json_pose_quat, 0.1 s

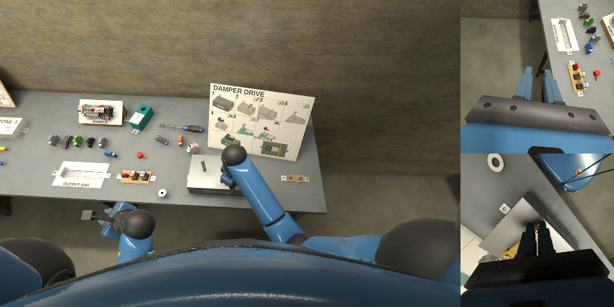R 396 -28 97, 0 0 -100, -78 62 0, 10. L 259 377 205, 26 72 -64, 94 -34 0, 22. Base. Camera 95 -3 881, 49 -2 -87, -4 -100 0
{"right": {"position": [0.396, -0.028, 0.097], "rotation": [0.001, 0.433, -0.901, -0.001], "gripper": 0.010}, "left": {"position": [0.259, 0.377, 0.205], "rotation": [0.245, -0.742, -0.520, -0.345], "gripper": 0.022}, "base": [0.000, 0.000, 0.000]}

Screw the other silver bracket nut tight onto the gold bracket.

{"right": {"position": [0.396, -0.027, 0.096], "rotation": [0.001, 0.429, -0.903, -0.002], "gripper": 0.000}, "left": {"position": [0.260, 0.377, 0.205]}}
